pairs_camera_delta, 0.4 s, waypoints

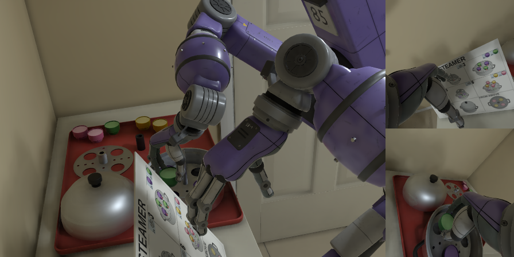R -53 98 990, 7 86 51, -75 -29 60, 39, tips 15 19 124, 24 73 125, 6 73 125, -10 42 56. L 56 107 629, 7 86 51, 91 -26 31, 96, tips 15 12 123, 21 -106 124, 4 -106 125, -13 -107 122. Base. Camera 693, -7 -86 -51

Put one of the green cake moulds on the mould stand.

R: position x=+2 y=+32 z=+21 rotation rx=+0.0 ry=-0.1 rz=+0.0 grip=-14 thumb thumb_x=+0 thumb_y=+12 thumb_z=-2 index index_x=-1 index_y=-6 index_z=-1 middle middle_x=+0 middle_y=-5 middle_z=-2 ring ring_x=+0 ring_y=+0 ring_z=+1 | L: position x=+0 y=+0 z=+0 index index_x=+0 index_y=-1 index_z=-1 | base forward=+0 left=+0 turn_left=+0.0
